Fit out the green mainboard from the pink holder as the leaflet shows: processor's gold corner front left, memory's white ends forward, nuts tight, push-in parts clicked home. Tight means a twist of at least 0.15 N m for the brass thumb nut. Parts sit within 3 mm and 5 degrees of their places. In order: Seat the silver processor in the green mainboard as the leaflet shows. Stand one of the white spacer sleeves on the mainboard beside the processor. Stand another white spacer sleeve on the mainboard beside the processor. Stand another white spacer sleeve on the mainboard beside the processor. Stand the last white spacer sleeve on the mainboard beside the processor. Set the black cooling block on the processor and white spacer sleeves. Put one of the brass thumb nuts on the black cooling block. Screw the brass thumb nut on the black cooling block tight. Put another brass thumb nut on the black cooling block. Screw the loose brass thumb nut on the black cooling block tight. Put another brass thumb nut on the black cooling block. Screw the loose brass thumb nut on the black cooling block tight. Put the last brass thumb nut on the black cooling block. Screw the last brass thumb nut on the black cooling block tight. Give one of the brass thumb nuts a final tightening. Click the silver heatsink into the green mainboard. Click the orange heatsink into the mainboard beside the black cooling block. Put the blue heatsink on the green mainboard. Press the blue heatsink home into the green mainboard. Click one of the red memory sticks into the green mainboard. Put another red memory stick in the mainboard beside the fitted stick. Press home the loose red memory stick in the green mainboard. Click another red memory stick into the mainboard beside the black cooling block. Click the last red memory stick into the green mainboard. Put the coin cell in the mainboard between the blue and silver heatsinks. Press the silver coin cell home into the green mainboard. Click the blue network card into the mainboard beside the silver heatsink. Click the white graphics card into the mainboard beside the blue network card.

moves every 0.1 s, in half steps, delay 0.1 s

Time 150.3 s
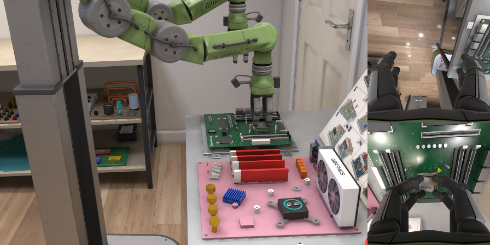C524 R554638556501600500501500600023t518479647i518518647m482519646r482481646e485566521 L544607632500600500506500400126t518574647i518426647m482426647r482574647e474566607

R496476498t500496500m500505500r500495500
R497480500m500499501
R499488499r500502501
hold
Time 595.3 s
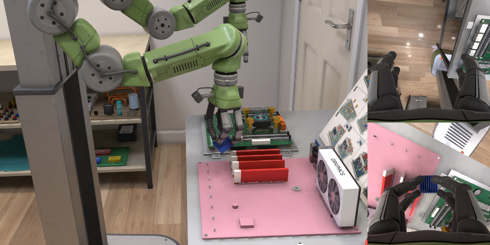C524 R521630509494600497458500591003t519488641i518507639m482525646r482474646e448576501 L544607632500600500506500400126t518574647i518426647m482426647r482574647e476572608

Rt500507497i500491496m500460480r500540480
Rt500501500i500499501m500468487r500532487
Rt500494503i500507504m500477492r500523492
Rt500488505i500516507m500487497r500513497
Rt500484505i500522507m500496499r500504499
Rt500499500i500501500m500479493r500521493
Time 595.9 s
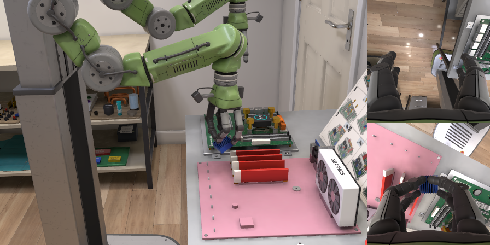C524 R521630509494600497458500591008t519485642i518509641m482526646r482473646e448576501 L544607632500600500506500400126t518574647i518426647m482426647r482574647e476572608

Rt500518492i500477488m500463483r500537483
Rt500526487i500466480m500455475r500545476
Rt500517491i500477486m500455476
Rt500509495i500487493m500457477r500543477
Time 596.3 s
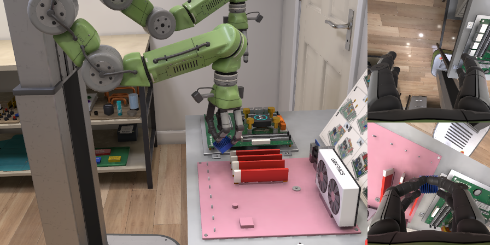C524 R521630509494600497458500591000t519492639i518502637m482525646r482474646e448576501 L544607632500600500506500400126t518574647i518426647m482426647r482574647e476572608

Rt500503499i500496499m500464484r500535484
Rt500496502i500504503m500473490r500527490
Rt500490504i500513506m500483495r500517495
Rt500485505i500521508m500493499r500507499
Rt500494502i500509503m500484495r500515496
Rt500512495i500485492m500467486r500533487
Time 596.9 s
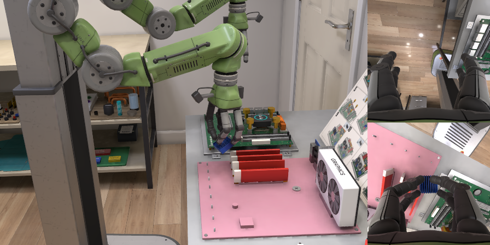C524 R521630509494600497458500591016t519482643i518514643m482526646r482473646e448576501 L544607632500600500506500400126t518574647i518426647m482426647r482574647e476572608

Rt500525488i500466480m500455475r500545476
Ri500473484
Rt500509495i500487493m500457477r500544477
Rt500503499i500496499m500465484r500536484
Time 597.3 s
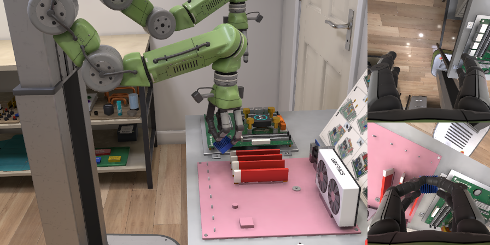C524 R521630509494600497458500591000t519491639i518502637m482525646r482474646e448576501 L544607632500600500506500400126t518574647i518426647m482426647r482574647e476572608

Rt500497502i500505503m500473490r500527490
Rt500490504i500513506m500483495r500517495
Rt500485505i500521508m500493499r500507499
Rt500498500i500503501m500478492r500522492
Rt500516492i500479488m500462482r500538482
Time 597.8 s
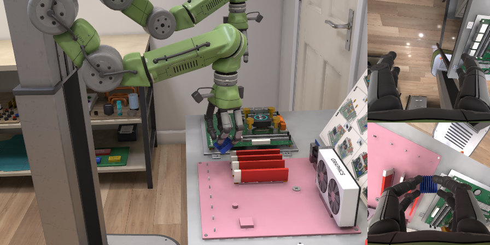C524 R521630509494600497458500591022t519479644i518517644m482526647r482473647e448576501 L544607632500600500506500400126t518574647i518426647m482426647r482574647e476572608

Rt500524488i500468480m500455475r500545475
Rt500516492i500478487r500545476
Rt500508496i500488494m500457477r500543478
Rt499502499i500497499m500465484r500535485
Rt500496502i500505503m500474490r500526491
Rt500489504i500514506m500484495r500516496
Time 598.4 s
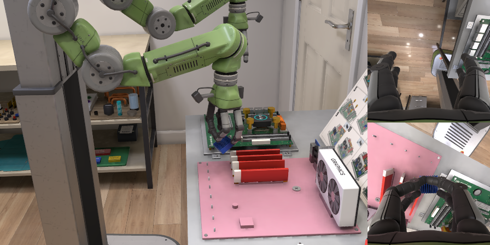C524 R521630509494600497458500591000t518491639i518503637m482525646r482474646e448576501 L544607632500600500506500400126t518574647i518426647m482426647r482574647e476572608

Rt500484506i500522508m500494499r500505499
R499498501t500495502i500507503m500483495r500517495
R501500516498506504500t500514494i500482491m500466485r500534485
R504500531497512508500t500526487i500466480m500455475r500546475
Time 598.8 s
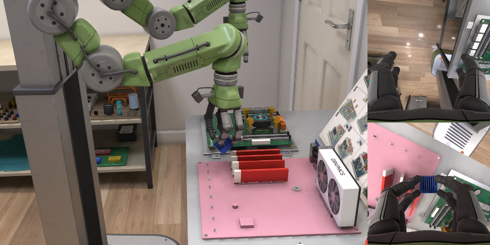C524 R521630510494600497458500591021t519480644i518517644m482526646r482473646e448576501 L544607632500600500506500400126t518574647i518426647m482426647r482574647e476572608

R508500550495520513500t500519490i500473484r500545476
R509500560492526518500t500507497i500489495m500459479r500541480
R511500563493530522500t500501500i500498500m500467486r500533486
R513500561495532524500t500495503i500507504m500476492r500524492
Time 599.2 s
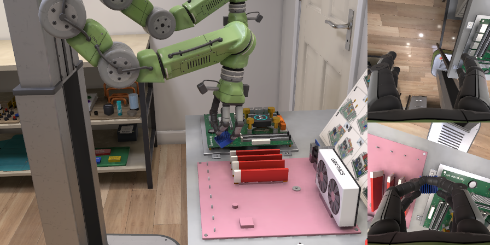C524 R523630522480598494475501597000t519491640i518502637m482525646r482474646e461575505 L544607632500600500506500400126t518574647i518426647m482426647r482574647e476572608

R511502563498534524500t500489504i500515506m500486496r500514496e570474528
R510504558499530523500t500484505i500523507m500496499r500504499e565468527 Le500500500
R508512547501522516500t500499500i500502500m500479493r500521493e549484521
R503520533501516510500t500517493i500478489m500463483r500537484e532500514
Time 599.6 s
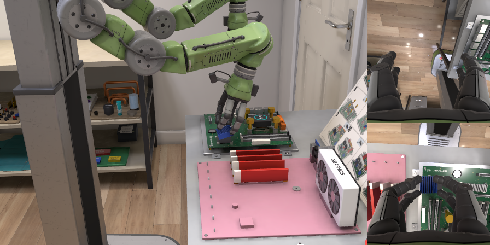C524 R525631533465594497494501600025t519478644i518519644m482527646r482473646e472570509 L544607632500600500506500400126t518574647i518426647m482426647r482574647e476571608

R499522517t500526488i500466481m500455476r500545476
R500516506t500517492i500476487
R499510499t500507496i500489495m500459479r500541480
Rt500501499i500498500m500467486r500533486
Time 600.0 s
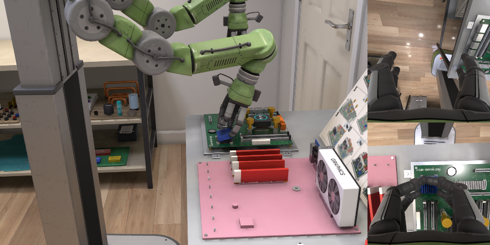C524 R525635536462592499499500600000t519492640i518502637m482525646r482474646e476571511 L544607632500600500506500400126t518574647i518426647m482426647r482574647e476572608

Rt500495502i500507504m500476492r500524492
Rt500489504i500515506m500486496r500514496
Rt500484505i500523507m500496499r500504499
Rt499500500i500501500m500477492r500522493
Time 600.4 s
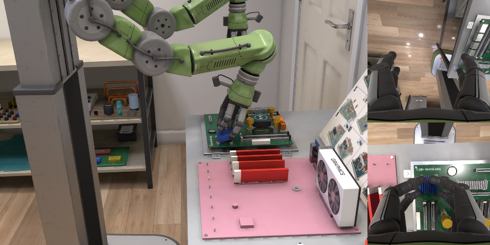C524 R525636536462593500499500600013t519483643i518512642m482526646r482473646e476571511 L544607632500600500506500400126t518574647i518426647m482426647r482574647e476572608

Rt500518492i500477488m500461482r500538483
Rt500525488i500466481m500455476r500545476
Rt500516492i500477487
Rt500507496i500489495m500459479r500541479
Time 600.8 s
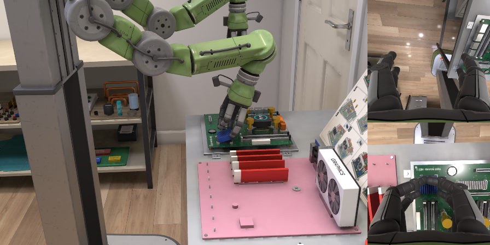C524 R525636536462593500499500600000t518491640i518502637m482525646r482474646e476571511 L544607632500600500506500400126t518574647i518426647m482426647r482574647e476572608

Rt500501500i500498500m500467486r500533486
Rt500495502i500507504m500476492r500524492
Rt500489504i500515506m500486496r500514496
Rt500484505i500523507m500496499r500504499
Rt500499500i500502500m500479493r500521493
Rt500517493i500478489m500463483r500537484
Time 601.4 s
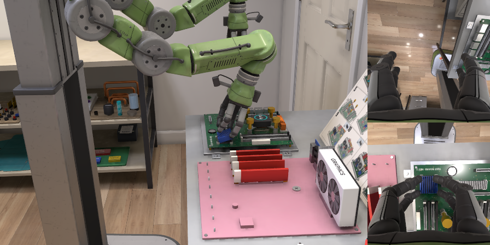C524 R525636536462593500499500600025t518478645i518519644m482527646r482473646e476571511 L544607632500600500506500400126t518574647i518426647m482426647r482574647e476572608

Rt500526487i500466480m500455475r500545476
Rt500517491i500476486
Rt500509496i500488494m500457478r500542478
Rt500502499i500496499m500465485r500535485
Rt500496502i500505503m500474491r500526491
Rt500489504i500513506m500484496r500516496
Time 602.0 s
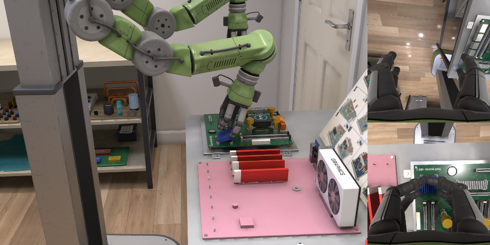C524 R525636536462593500499500600000t518491640i518503637m482525646r482474646e476571511 L544607632500600500506500400126t518574647i518426647m482426647r482574647e476572608

Rt500484505i500522508m500494499r500505499
Rt500493502i500510503m500486496r500514496
Rt500512495i500485492m500469487r500531487
Rt500526488i500465480m500455475r500545476
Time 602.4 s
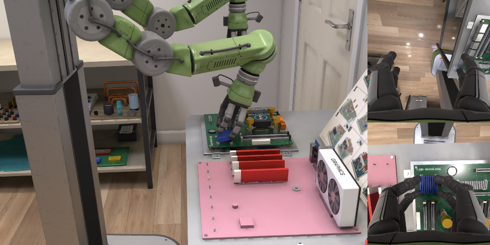C524 R525635536462593500499500600026t518478644i518519644m482526647r482473647e476571511 L544607632500600500506500400126t518574647i518426647m482426647r482574647e476572608

Ri500471484
Rt500510495i500486493m500456476
Rt500504499i500495499m500464484r500536484
Rt500498501i500504503m500472490r500528490
Rt500491503i500512505m500482495r500518495
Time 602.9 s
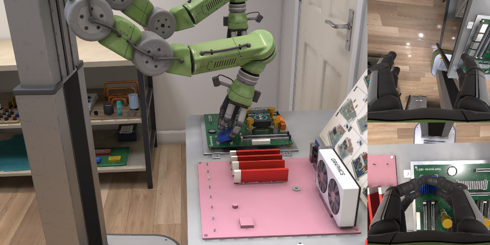C524 R525636536462593500499500600000t518490641i518503638m482526646r482474646e476571511 L544607632500600500506500400126t518574647i518426647m482426647r482574647e476572608

Rt500485504i500521507m500492498r500508498
Rt500492503i500512504m500486496r500514496
Rt500510496i500487494m500469487r500531488
Rt500525488i500467481m500455476r500545476
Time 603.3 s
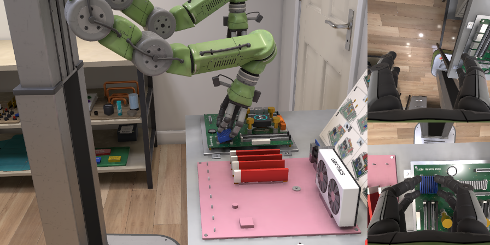C524 R525636536462593500499500600023t518479644i518518644m482526646r482473646e476571511 L544607632500600500506500400126t518574647i518426647m482426647r482574647e476572608

Ri500471483m500455476
Rt500510495i500486492
Rt500504499i500494498m500463483r500537483
Rt500498501i500503502m500471489r500529489
Rt500491503i500511505m500481494r500519494
Rt500485505i500519507m500491498r500509498
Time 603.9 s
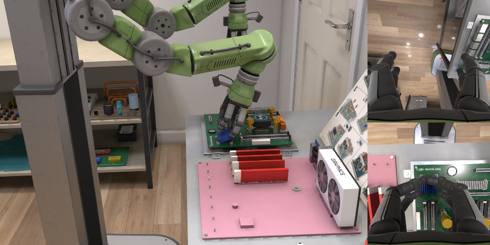C524 R525636536462593500499500600000t518491640i518503638m482525646r482474646e476571511 L544607632500600500506500400126t518574647i518426647m482426647r482574647e476572608

Rt500491503i500512504m500486496r500513496
Rt500510496i500488494m500469487r500531488
Rt500525488i500468481m500455475r500545476
Rt500521490i500472484m500455476
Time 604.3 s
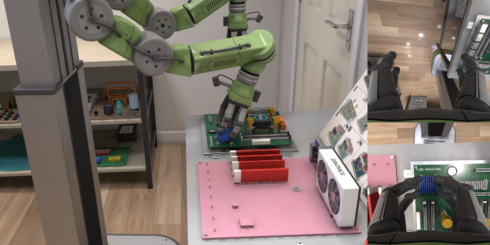C524 R525636536462593500499500600016t518482643i518514642m482526646r482473646e476571511 L544607632500600500506500400126t518574647i518426647m482426647r482574647e476572608

Rt500509495i500487493m500457477r500544477
Rt500503499i500496499m500465484r500536484
Rt500496502i500504503m500473490r500527490
Rt500490504i500513506m500483495r500517495
Rt500485505i500521508m500493499r500507499
